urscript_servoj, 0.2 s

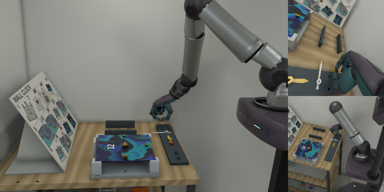R joints 27 53 -34 114 -62 -44 49, 379 -336 896, 0 0 -100, 93 -37 0, 2, tips 18 33 106, 19 58 108, 6 43 67, -9 40 60, -21 40 54. Torso joints 775. Base. Camera 599 789 1352, -12 -95 -28, -99 11 4
servoj([0.4736, 0.9238, -0.5950, 1.9956, -1.0760, -0.7596, 0.8560])
rq_move(249)
set_thumb([0.018, 0.033, 0.106])
set_index([0.019, 0.058, 0.108])
set_middle([0.006, 0.043, 0.067])
set_ring([-0.009, 0.040, 0.060])
set_little([-0.021, 0.040, 0.054])
set_torso([0.775])
set_base([0.000, 0.000, 0.0000])

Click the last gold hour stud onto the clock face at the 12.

servoj([0.2804, 0.7904, -0.5832, 2.0610, -0.9570, -0.5339, 0.9943])
rq_move(255)
set_thumb([0.018, 0.036, 0.105])
set_index([0.019, 0.053, 0.106])
set_middle([0.006, 0.044, 0.066])
set_ring([-0.010, 0.041, 0.058])
set_base([0.000, 0.000, 0.0003])
